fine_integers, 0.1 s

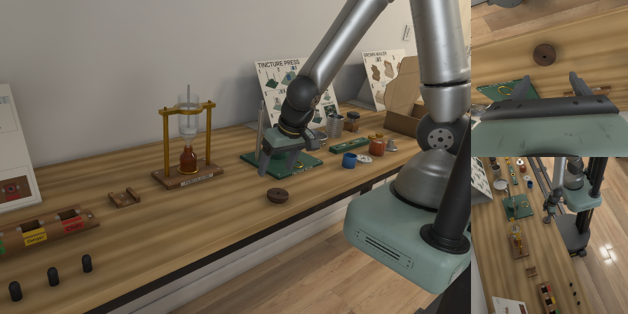R 329 226 942, 28 -3 -96, 14 99 1, 80. Camera -243 859 1353, 69 -59 -42, -63 -77 6
32919,22608,94225,1986,28445,-218,8028

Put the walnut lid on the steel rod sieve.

31674,22029,92920,2412,28503,-345,8028
